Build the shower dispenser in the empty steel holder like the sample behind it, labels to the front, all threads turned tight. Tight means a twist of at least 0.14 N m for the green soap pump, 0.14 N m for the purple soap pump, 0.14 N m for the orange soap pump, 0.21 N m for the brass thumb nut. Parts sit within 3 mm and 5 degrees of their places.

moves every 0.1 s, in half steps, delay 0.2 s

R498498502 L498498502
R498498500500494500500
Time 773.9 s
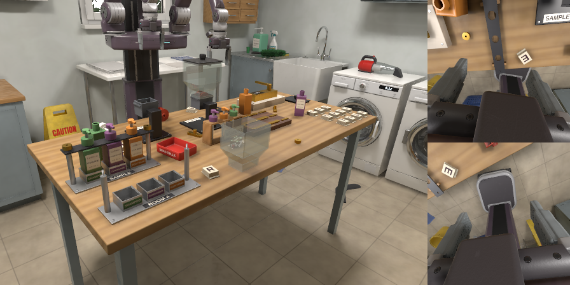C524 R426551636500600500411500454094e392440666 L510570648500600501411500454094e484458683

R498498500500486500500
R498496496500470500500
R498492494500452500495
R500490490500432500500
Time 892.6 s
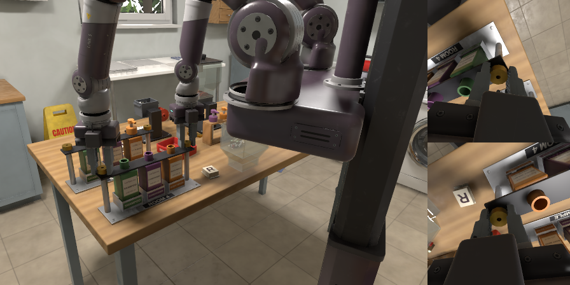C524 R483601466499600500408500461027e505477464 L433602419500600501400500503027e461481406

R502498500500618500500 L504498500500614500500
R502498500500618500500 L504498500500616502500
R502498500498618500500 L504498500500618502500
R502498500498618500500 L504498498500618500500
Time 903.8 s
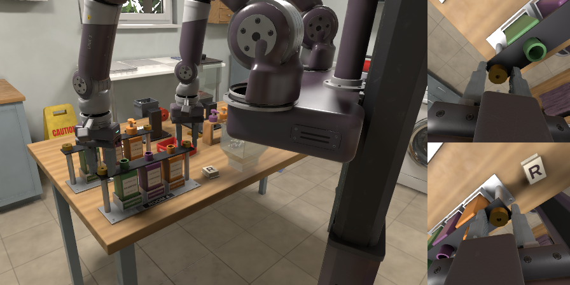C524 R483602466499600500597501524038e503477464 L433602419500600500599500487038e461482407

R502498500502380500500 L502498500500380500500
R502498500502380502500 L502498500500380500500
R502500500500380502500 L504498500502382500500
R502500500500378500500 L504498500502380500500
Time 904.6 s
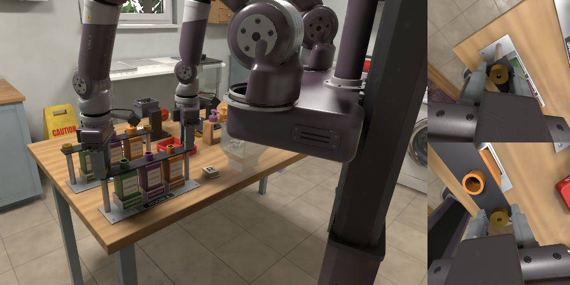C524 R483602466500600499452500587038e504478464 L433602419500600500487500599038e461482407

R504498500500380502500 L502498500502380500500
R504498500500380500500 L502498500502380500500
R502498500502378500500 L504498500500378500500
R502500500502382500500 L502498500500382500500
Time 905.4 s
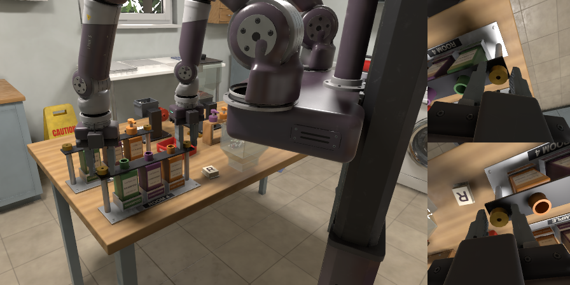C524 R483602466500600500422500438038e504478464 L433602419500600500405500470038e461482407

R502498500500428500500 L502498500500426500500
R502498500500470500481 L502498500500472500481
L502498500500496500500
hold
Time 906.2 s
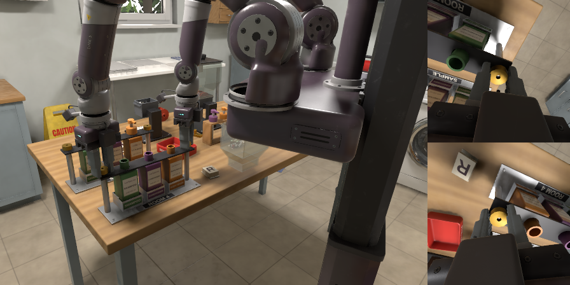C524 R483602466500600500476500403026e504477464 L433602419500600500442501418027e461482407

R502498500500586500500 L502498500500588502500
R502500500500608500500 L502498500498610502500
R502500500500618500500 L502498500498618500500
R502500500500620500500 L502498500498620500500
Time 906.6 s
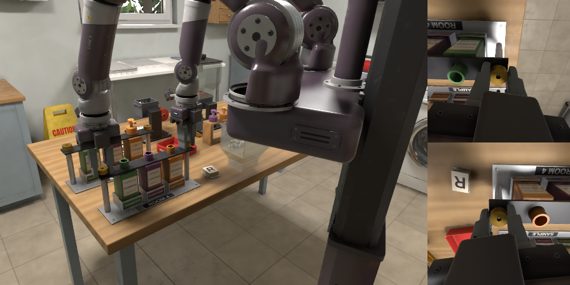C524 R483602466500600500434500425026e504477464 L433602419500600501411500454027e461482406

R502500500498620500500 L504498500500620500500
R502498500498622500500 L504498500500620502500
R502498500500620500500 L504498500500620502500
R502500500500620500500 L504498500500622500500
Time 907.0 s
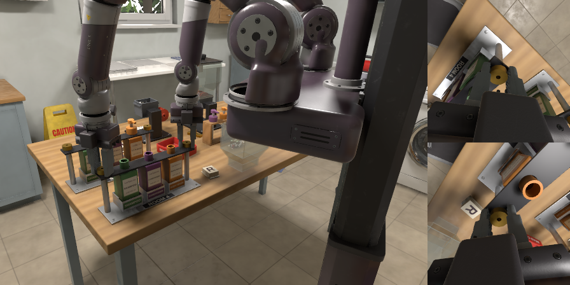C524 R483602466499600500400499501026e504477464 L433602419500600500407500538027e461482407

R502500500500620500500 L504498500498620500500
R502500500498622500500 L504498498498620502500
R502500500498620500500 L504498498500620500500
R502500500500622500500 L504498498500620500500
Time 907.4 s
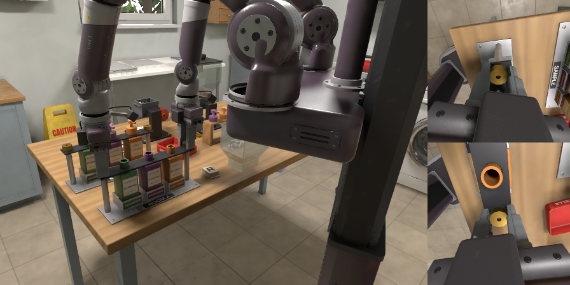C524 R483602466499600500436499577026e503477464 L433602419500600500469500595027e461482407

R502498500500622500500 L504498498498622500500
R502498500498622500500 L502498498498622502500
R502498500498620500500 L502498500498622502504
R502498500500620500500 L502498500500618500500
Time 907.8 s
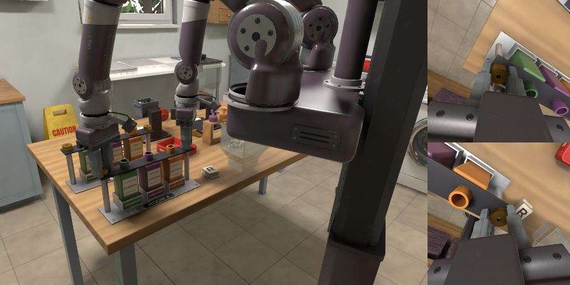C524 R483602466499600500518500598026e503477464 L433602419500600500553500585026e461482407

R502498500500620500500 L502498500500620500500
R502500500498622500500 L502498500500622502500
R502498500498622500500 L502498500500622502500
R502498500500622500500 L502498502498622502500
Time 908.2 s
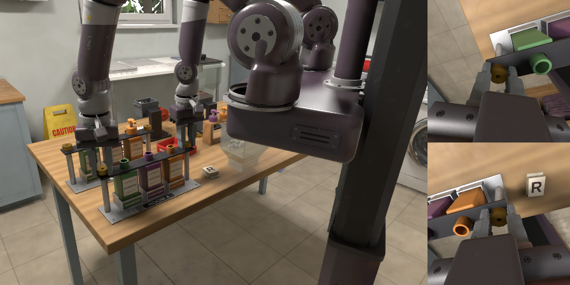C524 R483602466500600500580500560026e502477464 L433602419501600500596499526026e461482406

R502498500500620500504 L504498502498620502500
R502498500500620500500 L504498500500622502500
R502500500500620500500 L504498500500620500500
R502500500500622500500 L504498500500622500500
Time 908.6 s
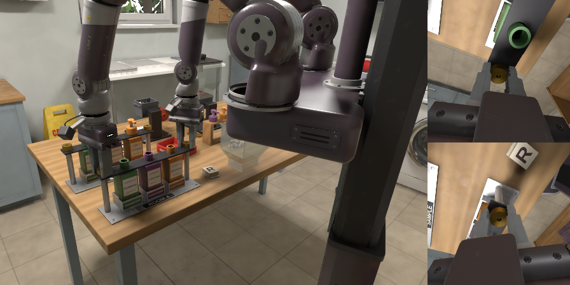C524 R483602466500600500597500476026e502477465 L433602419500600500582500443026e462482407

R502498500500620500500 L506498500500620502500
R502498500500612500500 L506498500500612502500
R502498500500572500500 L506498500500572500500
hold
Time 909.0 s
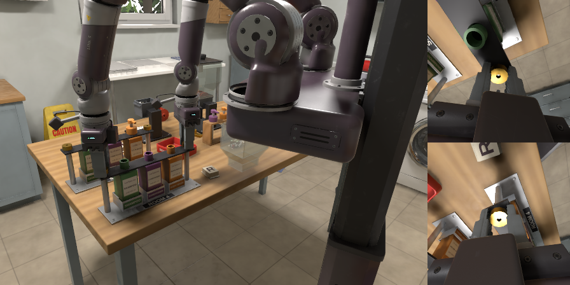C524 R483602466500600500545500411026e501477464 L433603419500600500509500400026e461482406

R502498500500504502500 L506498498
hold
hold
L502498500500500500500
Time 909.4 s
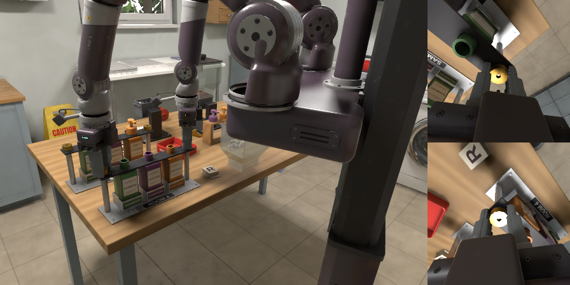C524 R483602466500600500514500401026e501477464 L433603419500600501477500403026e462482406

hold
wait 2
R502498500500500500511 L502498500500500500512
hold
hold
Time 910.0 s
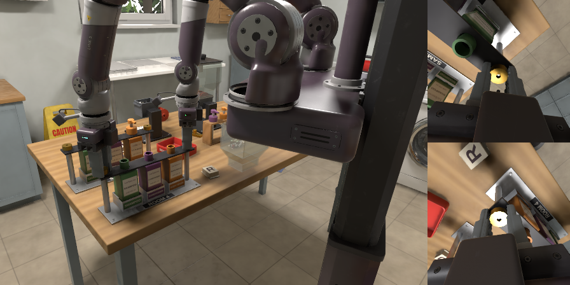C524 R483602466499600500515500401026e501477464 L433603419500600500477500403026e462482406

hold
R504500500500498500500 L502498500500498500500
R502500500500478500500 L504498498500476500500
R502498500500450500500 L506498498500448500500
R502498500500426500500 L506498498500420500500
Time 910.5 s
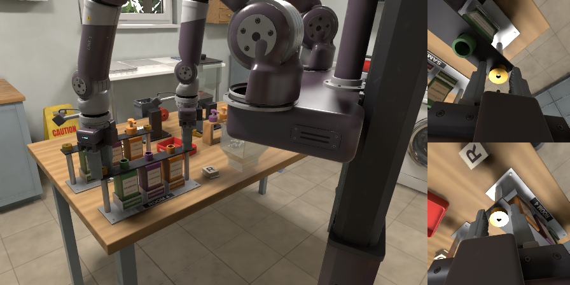C524 R483602466500600500517500401037e501477464 L432603419500600500479500402038e461482406

R504498500500410500500 L504498500500400500500
R502498500500404500500 L502498500500388498500
R502498500500402502500 L502498500500386498500
R502500500500400502500 L502498500500384500500
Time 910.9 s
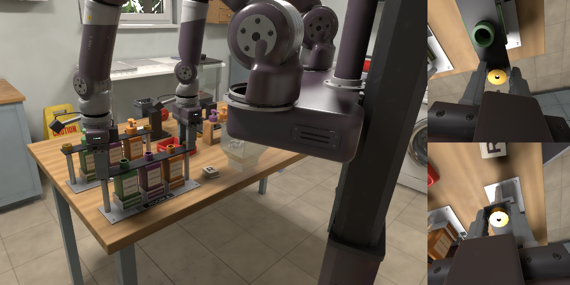C524 R483602466500600500566500425037e501477464 L433603419500600500538500408038e462482406

R502500500500400500500 L502498500500386500500
R502498500500400500500 L502498502500384500500
R502498500500402500500 L502498500502386500500
R502498500500402500500 L502498500502386500500
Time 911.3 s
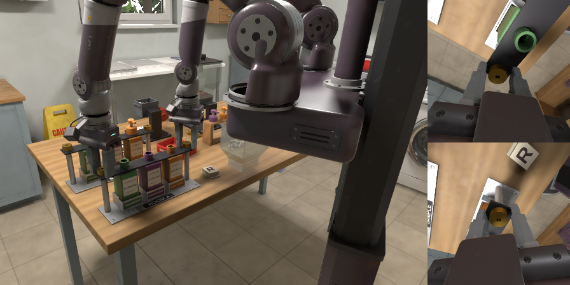C524 R483602466500600500598500478037e502477464 L433603419500600500590500456038e462482406

R502498500500400500500 L502498500500384500500
R502498500500400500500 L502498500500384498500
R502498500500402502500 L502498500500386500500
R502498500500400502500 L502498500500386500500
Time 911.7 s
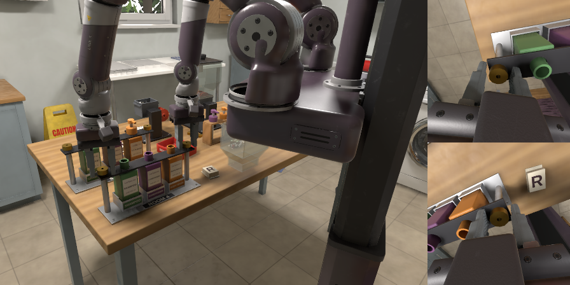C524 R483602466500600500588500547037e502477465 L433603419500600500593500537038e462482407

R504498500502404500500 L502498500502388500500
R502498500502434500500 L502498500502422500500
R502500500500470500500 L502498500500464500500
hold
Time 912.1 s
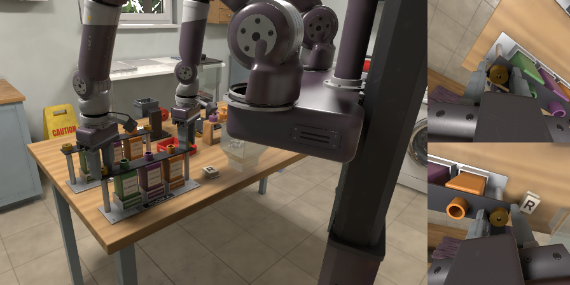C524 R483602466499600500537500593037e502477464 L433603419500600500537500593038e462482407

hold
hold
R502498500500500500482 L504498500500502500482
hold
L502498500
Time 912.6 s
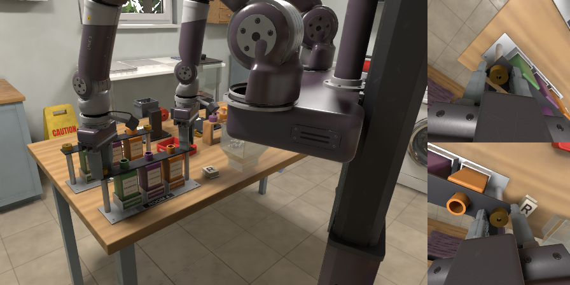C524 R483602466500600500524500597037e502477464 L433603419500600500522500598038e462482407

hold
R502498500500512500500 L502498500500510500500
R502498500500536500500 L502498498500536500500
R502498500500558500500 L502498498500558500500
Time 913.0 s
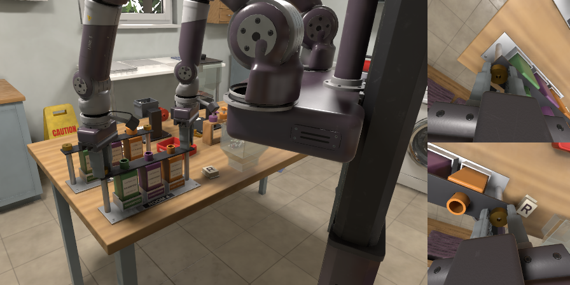C524 R483602466500600500524500597027e502477464 L433603419500600500523500597026e462482407

R502498500500566500500 L502498500500570500500
R502498500500566500500 L502498500500574500500
R502498500500564500500 L502498500500574500500
R502498500500554500500 L502498500500562502500
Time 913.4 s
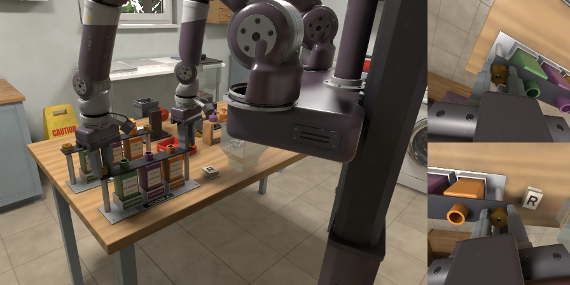C524 R483602466500600500551500586027e502477464 L433603419500600500549500587026e462482407

R502498500500532500500 L502498500500536502500
hold
L502498500500502500500
hold
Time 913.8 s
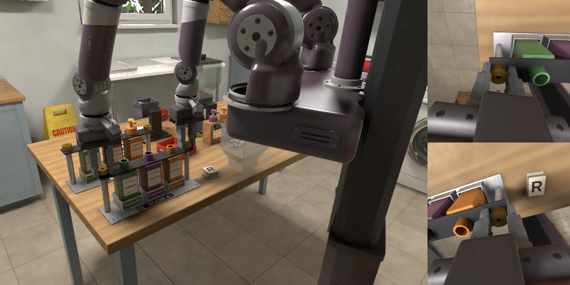C524 R483602466500600500582500557027e502477464 L433603419500600500584500554026e462482406

hold
L502498500500528500490
L502498500500554500500
L502498500500562500500
L502498500500556500500
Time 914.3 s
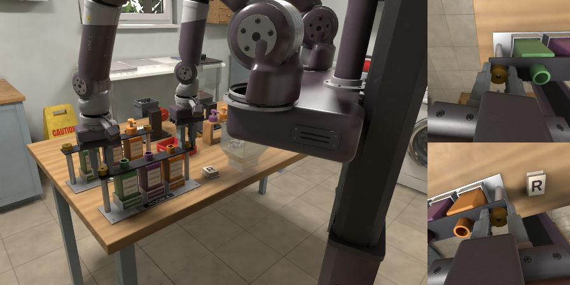C524 R483602466500600500582500557027e502477464 L433603419500600500588500547026e461482406

L502498500498552502500
L502498500498552502500
L504498500500550502500
L504498500500550500500
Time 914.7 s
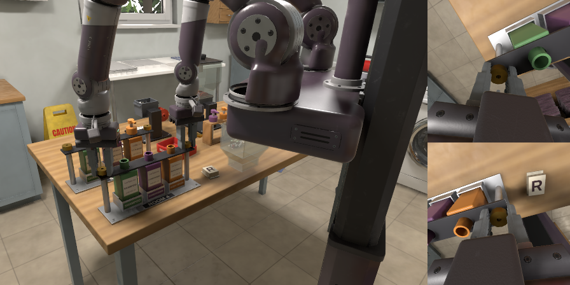C524 R483602466500600500582500557027e502477464 L433603419500600500600500506026e461482406

L504498500500552500500
L504498500500552500500
L504498500500552502500
L502498500500498500500
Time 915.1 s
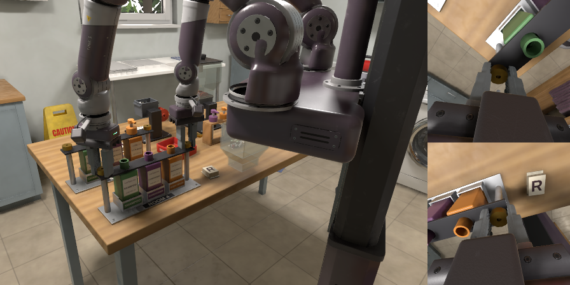C524 R483602466500600500582500557027e502477464 L433603419500600500595500470026e461482406

hold
hold
hold
hold
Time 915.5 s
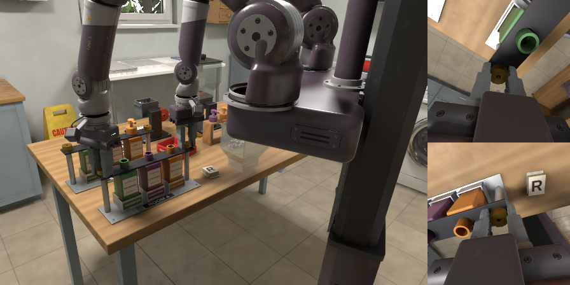C524 R483602466500600500582500557027e502477464 L433603419500600500592500460026e461482406

L502498500500512500500
L502498500500526500500
L502498500500530500500
L502498500500526502500
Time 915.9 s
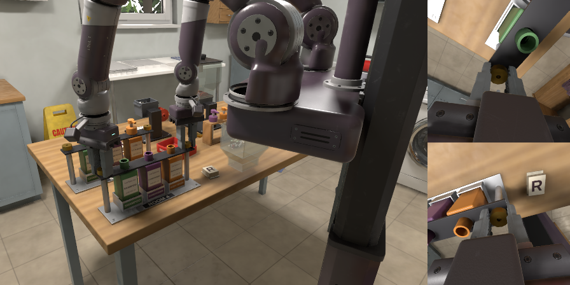C524 R483602466500600500582500557027e502477464 L433603419501600500590499457026e461482406

L502498500500518502500
hold
hold
L504498500500502500515
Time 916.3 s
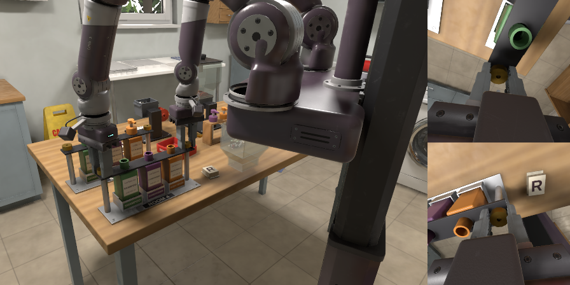C524 R483602466500600500582500557027e502477464 L433603419500600500583500444026e462482406

hold
L502498500
hold
hold
hold
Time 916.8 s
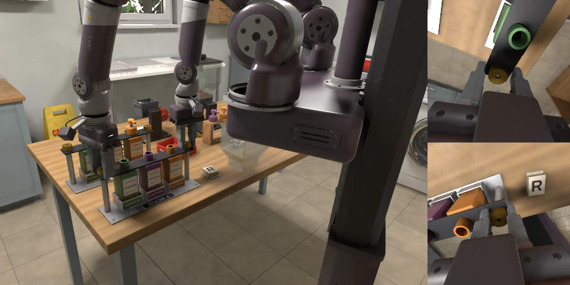C524 R483602466500600500582500557027e502477464 L433603419500600500583500444041e462482406

R502498500500528500490
R502498500500554500500
R502498500500560500500
R502498500500556500500
R502498500500552500500
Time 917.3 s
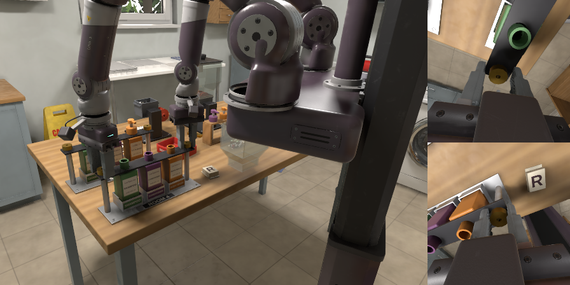C524 R483602466500600500589500546027e502477464 L433603419500600500583500444041e461482406

R502498500500550500500
R502498500500552500500
R502498500500550500500
R502498500500538500500
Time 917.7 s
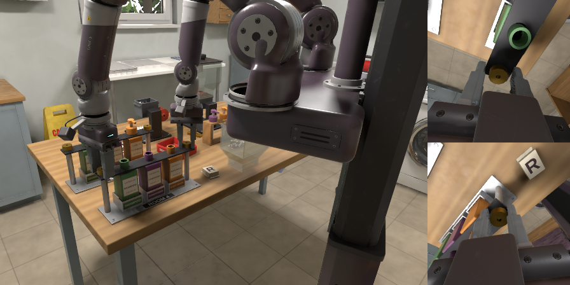C524 R483602466500600500600500503027e502477464 L433603419500600500583500444041e461482406

R502498500500524500500
R502498500500518500500
R502498500500498500500
hold
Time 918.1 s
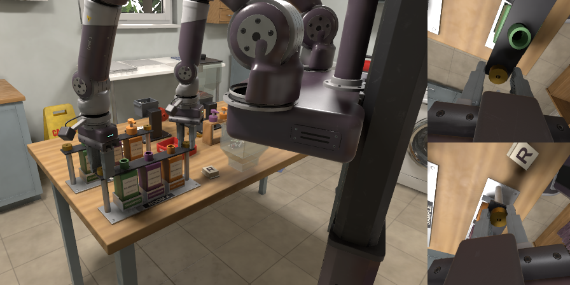C524 R483602466500600500597500476025e502477464 L433603419500600500583500444041e461482406

hold
hold
hold
R502498500500512500500
R502498500500526500500
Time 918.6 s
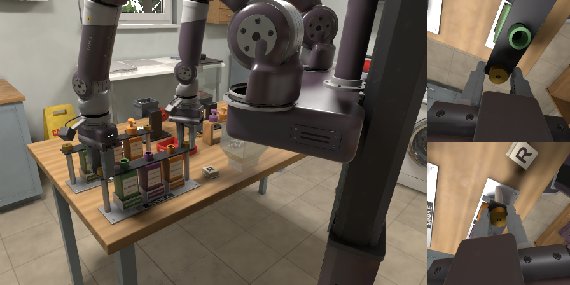C524 R483602466500600500597500476025e502477464 L433603419500600500583500444041e461482406

R502498500500532500500
R502498500500526500500
R502498500500516500500
hold
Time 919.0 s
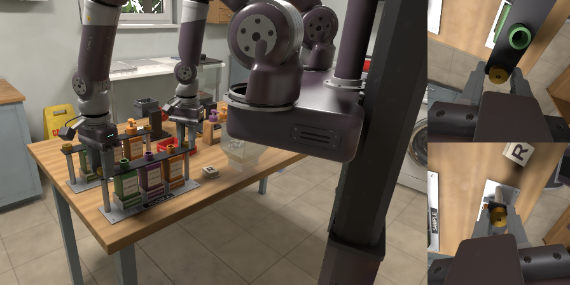C524 R483602466500600500593500464026e502477464 L433603419500600500583500444041e461482406

hold
R502498500500502502515
hold
R502498500500502500500
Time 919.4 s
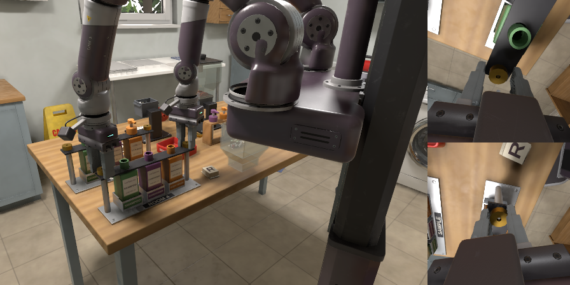C524 R483602466500600500591500458026e502477464 L433603419500600500583500444041e461482406

hold
hold
hold
R504488500 L502488500
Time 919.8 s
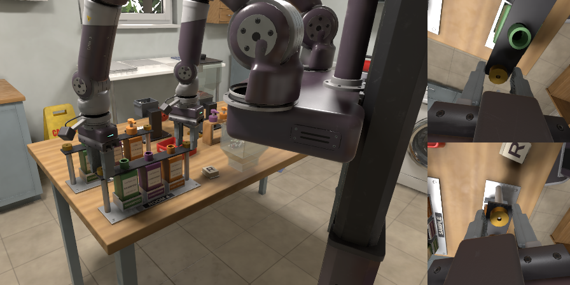C524 R483602466500600500590500457041e502477464 L433603419500600500583500444041e461482406

R504474502500498500500 L502472498
R506454516500492500500 L502450494500498500500
R510438534500482500505 L504436480500494500500
R520432564500464500500 L502444442500482500500
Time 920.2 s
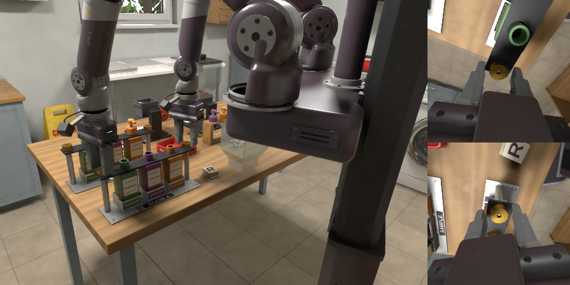C524 R483599466500600500591500458041e503475464 L433599418500600500583500444041e462480406

R527436592500448500504 L499464402500470500500
R529444612500438500500 L497490378500464500500
R529452620502434500505 L497510372498462500500
R531458622502432500500 L497518372498462500500
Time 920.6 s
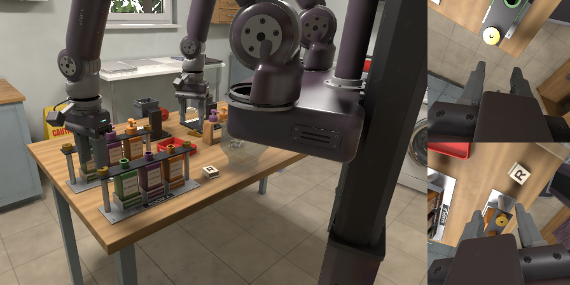C524 R487585481499600499599501486050e511464473 L432589404500600501590501457041e465471397

R533460626502430500505 L497520374498462500500
R535462626502430498500 L499518390498466500500
R535462626502430498504 L499516410498472500500
R535466626502430500500 L500510438498480500500
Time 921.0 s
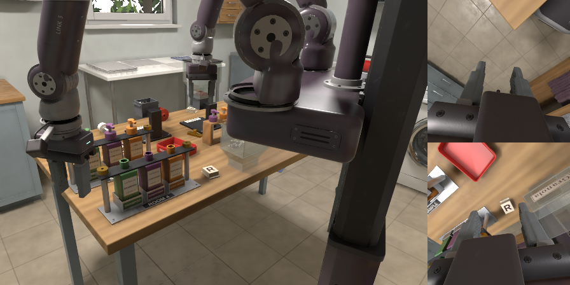C524 R493577506499600499594501534060e521458487 L432593379500600501598500482041e462472381

R535472630502428500505 L500506462498488500500
R533488630504428500500 L502502482
R531510622504434498500 L502500494
R523554586502454498500
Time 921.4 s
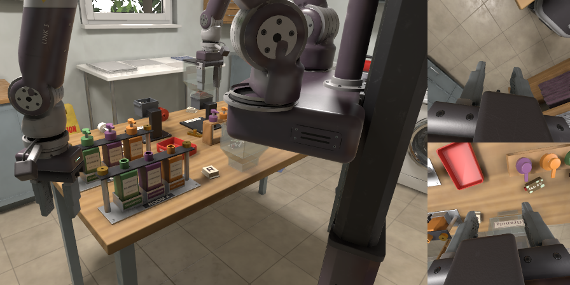C524 R499571529499600499571501571069e529458499 L431595368500600501600500494041e461474371

R512592542502476500500
R506602514
R504588502
R502562498
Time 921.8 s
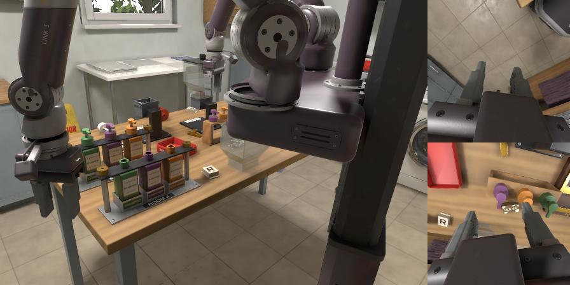C524 R504583547500600499542501591069e529468512 L431595367500600500600500495041e461474371

R502538498502500500500
R502518498
hold
hold
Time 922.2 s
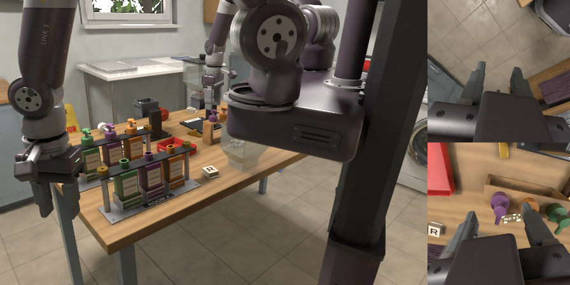C524 R504595547500600500542500591069e526478516 L431595367500600500600500494041e461474371

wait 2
R502500500
R504504500
R504508500
R506510500
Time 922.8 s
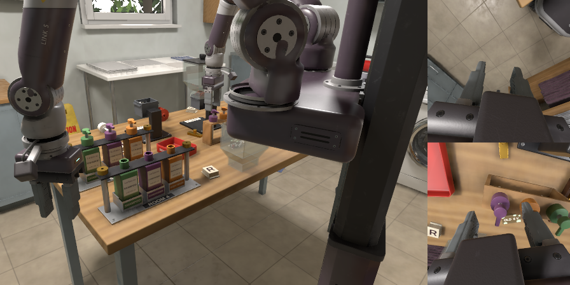C524 R504595547500600500542500591069e526479516 L431595367500600500600500494041e461474371

R506510502500500500480
R504508500
R502510500
R502510498
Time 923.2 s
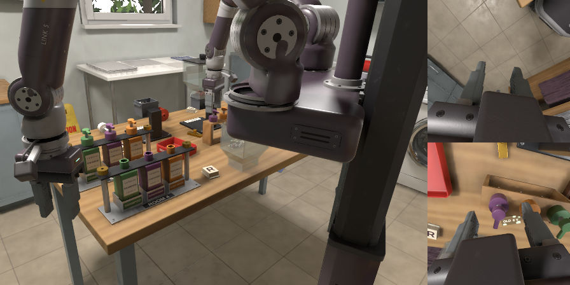C524 R504598547500600500542500591069e526481517 L431595367500600500600500494041e461474371

R502510498
R502510500
R502510500
R502510500
